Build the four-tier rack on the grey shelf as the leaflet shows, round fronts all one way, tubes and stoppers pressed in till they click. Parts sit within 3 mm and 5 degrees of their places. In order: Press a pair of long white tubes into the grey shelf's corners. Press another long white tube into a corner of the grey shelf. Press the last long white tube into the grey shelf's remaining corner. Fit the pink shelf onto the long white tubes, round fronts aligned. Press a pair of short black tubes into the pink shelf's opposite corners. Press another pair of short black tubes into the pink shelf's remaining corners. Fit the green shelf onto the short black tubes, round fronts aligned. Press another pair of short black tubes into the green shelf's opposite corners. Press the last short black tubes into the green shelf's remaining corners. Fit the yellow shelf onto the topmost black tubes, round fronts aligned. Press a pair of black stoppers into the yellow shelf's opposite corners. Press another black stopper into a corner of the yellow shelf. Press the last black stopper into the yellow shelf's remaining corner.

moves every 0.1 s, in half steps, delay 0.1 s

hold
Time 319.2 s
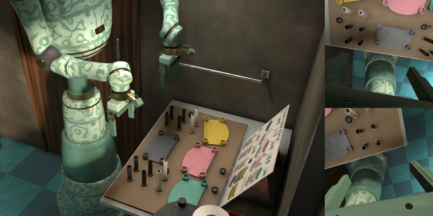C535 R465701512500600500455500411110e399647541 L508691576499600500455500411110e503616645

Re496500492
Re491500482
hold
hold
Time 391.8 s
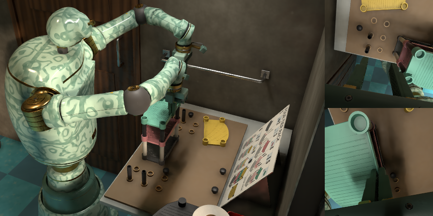C535 R513717552499600502592501460002e480655487 L523700597500600499461500408040e477648653

R498512499
R498512499
R500510500
R499508502
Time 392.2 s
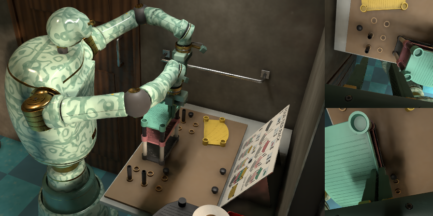C535 R513720552499600501592501460002e480657487 L523699597500600500461500408040e477648653

hold
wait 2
R498500499
R498500499500500500522
hold
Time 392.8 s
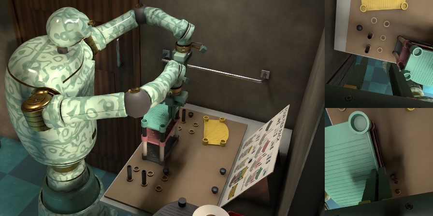C535 R513721552499600501592501460002e480658487 L523700597500600500461500408040e477648653

hold
hold
hold
hold
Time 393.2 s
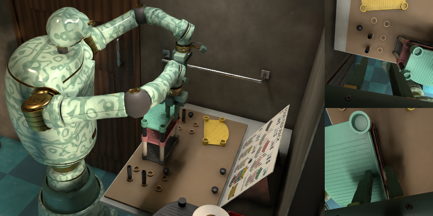C535 R513721552499600501592501460024e480658487 L523699597500600500461500408040e477648653

hold
hold
R498500499
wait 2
R498496499 L498494499
R498482499e496490501 L498482499e496484499
R497466501e491478501 L497466501e492466497
R496452501e490468503 L496452501e491454495
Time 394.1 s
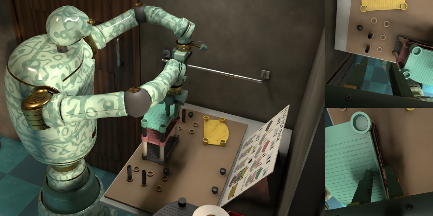C535 R513718552499600501592501460024e480657487 L523697597500600499461500408040e476647653

R496450501e490468503 L496450499e491456495
R500456500e490470503 L500456500e493460495
R503464499e490472503 L500462500e495464496
R500464500e490470503 L498464499e495464496
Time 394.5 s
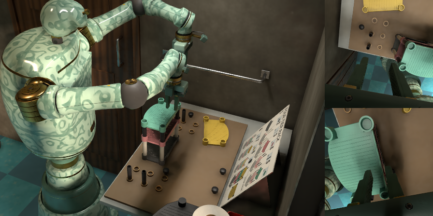C535 R512708552499600501592501460024e477650488 L523687597500600499461500408040e474637652

R498462499e490470503 L498462499e495462496
R498460499e490468503 L498460499e495460496
R500460500e492468506 L500460500e495458496
R500466500e492474506 L500466500e495462496
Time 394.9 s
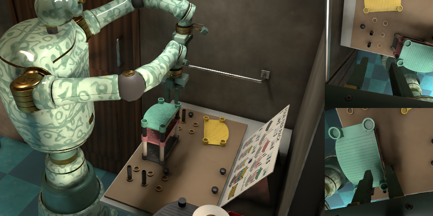C535 R512699551499600501592501460024e475643489 L523678597500600499461500408040e473629651

R499480502e494484504 L500480500e499474497
Re497500501
R500500500 L501500498
hold
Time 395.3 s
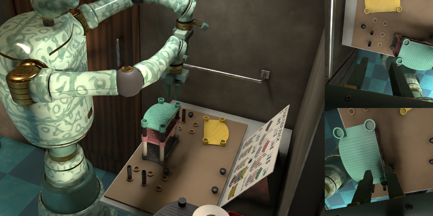C535 R512696552499600501592501460024e474639490 L523675597500600500461500408040e473623650

L500496500
hold
R494502494500502500500 L497506501
R485512476500506500500 L501528503
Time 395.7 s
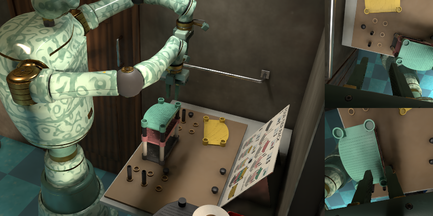C535 R512696552499600501592501460024e474640490 L523675597500600500461500408040e473623650

R474524453500516500516 L504552506
R464532434500532500500 L504572508
R455538423500544500500 L503584510
R452540420500548500500 L504590512
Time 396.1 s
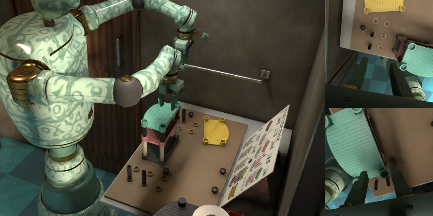C535 R506702540500600501583501445040e474641478 L524688599500600500461500408040e474629651

R454544418500550500500 L505594515
R456552421499550502500 L506594513
R457560428499548502500 L505594510
R463570436497544501500 L504594512
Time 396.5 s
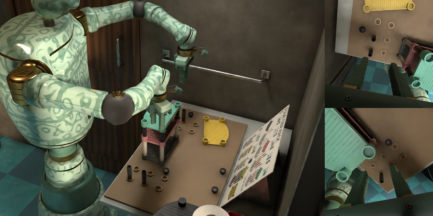C535 R497713523501600501557501418040e469642459 L525709601500600499461499408040e474640652

R465576441498542499500 L506594513501500498500
R467580448500540500500 L506594513
R469580449500538500500 L506594513
R471580450500534500500 L505590510
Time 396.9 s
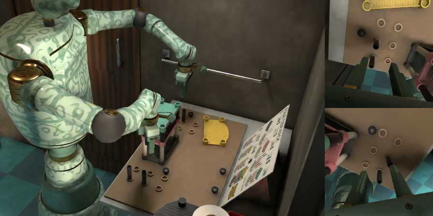C535 R489731510501600500528500404040e463650448 L526730604500600500462500408040e475652651

R474574459500526500500 L504580508
R482560473500514500500 L504562508
R491540484 L502542505e502516488
R496518494 L501518503
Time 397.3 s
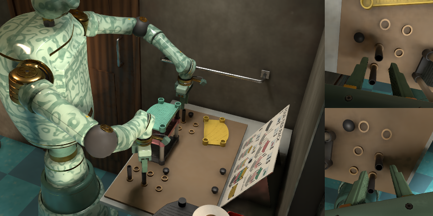C535 R485746502500600500512500401040e458659443 L527746606500600500462500408040e475661647

hold
hold
hold
hold
R499512502 L501512498
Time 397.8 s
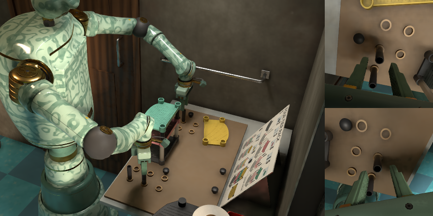C535 R485747502501600500513500401040e457661443 L527748606500600500462500408040e475662647

R501526504 L501524498
R501534504 L499534497
R499536502 L500536500
R498530499 L500530500
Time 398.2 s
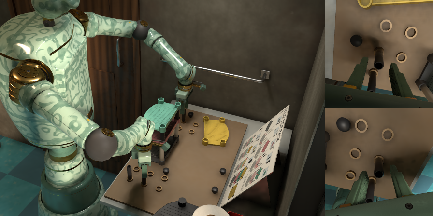C535 R485753502500600500513500401040e457664444 L527754606500600500462500408040e476665645

R500520500 L500518500
R500508500 L498510499
L498502499
hold
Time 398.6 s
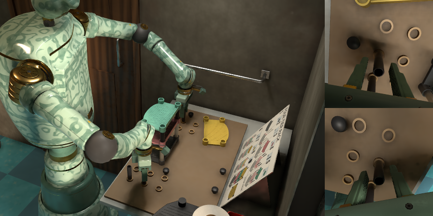C535 R485757502501600500513500401040e457667446 L527758605500600500462500408040e475668643

R498500499500500500460 L499498502502500501460
hold
hold
hold
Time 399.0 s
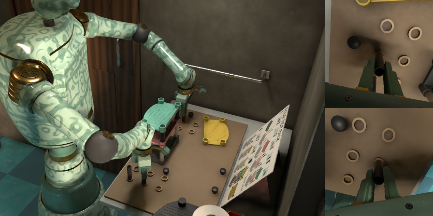C535 R485757502500600500513500401017e457667445 L527758606500600500462500408017e476668642

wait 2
R500476500 L498476499
R499450502 L499452497
R500430513 L495430490
R498418525 L492416480
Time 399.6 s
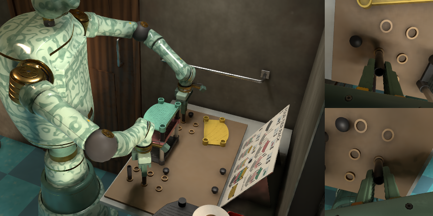C535 R485752502501600500513500401017e457664444 L527752606500600500462501408016e476665644

R499414538 L489412471
R499414546 L486414461
R499416551 L484416456e510450497
R499418552 L482414454e512448491
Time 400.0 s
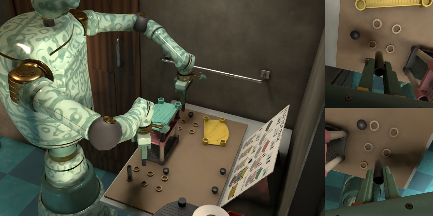C535 R485733510501600500512500401017e461653446 L525734599501600500462501408016e476655647

R498418554 L482414454e510450489
R498418554 L484414454
R498418554 L485414452
R499420557 L482418449
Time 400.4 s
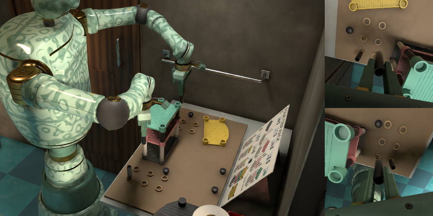C535 R484715522501600500512500401017e467641455 L522715589501600500462501408016e479644645

R499432563 L478434441
R498450567498500499500 L477452437498500499500
R497480556 L484482448
R499504540 L489506464
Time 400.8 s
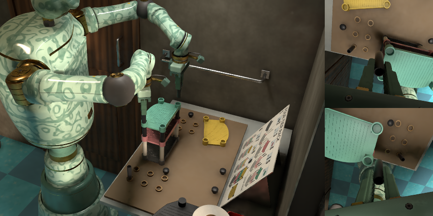C535 R484700536500600500512499401017e470630467 L518700577501600500462500408016e481635638

R500508519502500501500 L494510481
hold
hold
R498500499 L497500501
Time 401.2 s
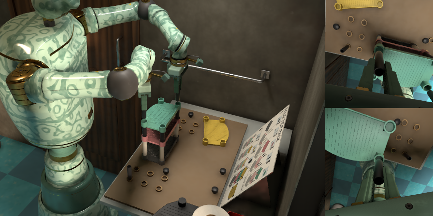C535 R484701541500600500512500401017e471630472 L517702572500600500461500408016e483635635

hold
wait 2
L500500500
hold
hold
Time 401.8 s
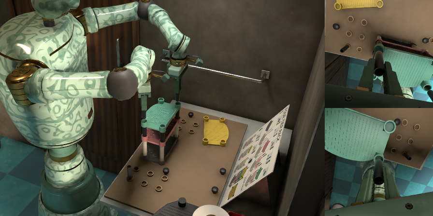C535 R484701541500600500512500401017e471630472 L517702572500600500461500408016e483636635

hold
R500508500 L501508498
R503516499 L503518497
R503520499 L503520499
R500520500 L502518501
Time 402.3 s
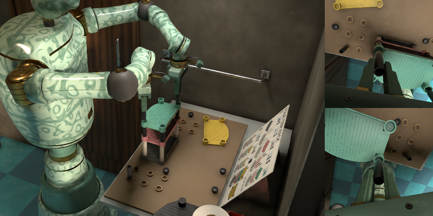C535 R484703541500600500512500401017e472631472 L517704572500600500462500408016e483637635

R497516501 L500518500
R497514501 L498516499
R500516500 L498514499
R500516500 L498516499
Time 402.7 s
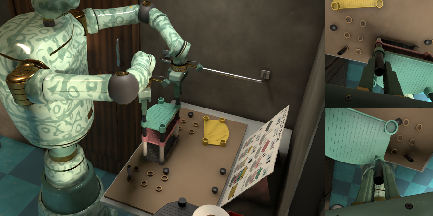C535 R484707541500600500512500401017e472634472 L518708572500600500462500408016e483639634

R500520500 L497520501
R500522500 L499524502
R500522500
hold
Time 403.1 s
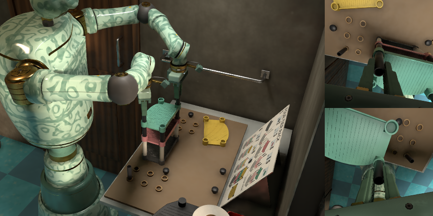C535 R484708541501600500512500401017e472635472 L517708572501600500461500408016e483640634

R500514500 L500514500
R500506500 L500506500
R500504500 L500500500
R500502500 L499494502
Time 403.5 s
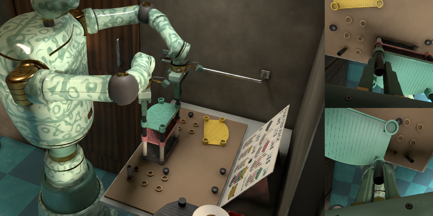C535 R484707541500600500512500401017e472634472 L517708572500600500461500408016e483640634

L498492499
L498494499
hold
hold
R500496500 L498502499
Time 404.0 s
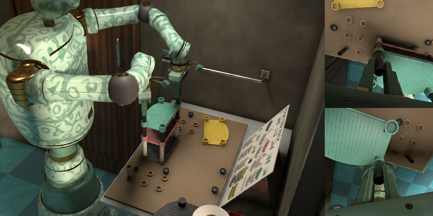C535 R484707541501600500513500401017e472634472 L517708572501600500462500408016e483639634

R500492500 L498506499
hold
hold
R500496500
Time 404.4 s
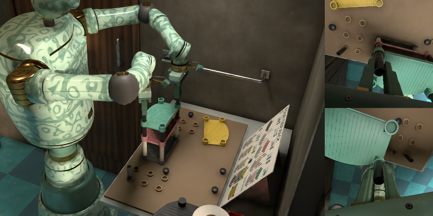C535 R484707541500600500512500401017e472634472 L517708572500600499462499408016e483640635

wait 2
R500500500
R500504500501500498523 L500502500503500499523
R500504500
hold
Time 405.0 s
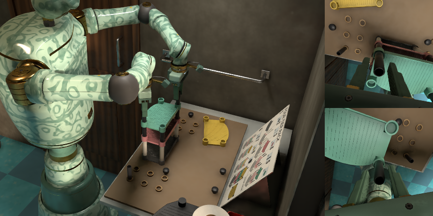C535 R484707541500600500513500401040e472634472 L517708572500600499462499408039e483640634

hold
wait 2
R498476499 L498472499
R498452495 L498448506
R486446472500506500500 L495440526
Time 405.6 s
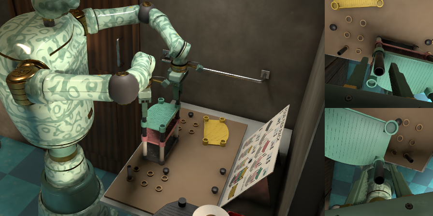C535 R484706541500600500512500401040e472633472 L518706572500600500462500408039e483638634

R474458448500514500500 L491450550
R470494434500522500500 L491490569
R469534432499528502500e480516436 L491534580
R472566441499530502500e486540449 L493568574e482518538
